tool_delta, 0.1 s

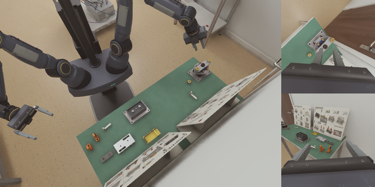R -486 676 189, 92 20 -33, -31 -11 -94, 110. L 313 688 645, 50 86 -7, 86 -50 -10, 30. Base. Camera 890, -4 89 45, 100 4 0

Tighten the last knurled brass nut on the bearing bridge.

R500500500 L502500501500500500500 B500500500
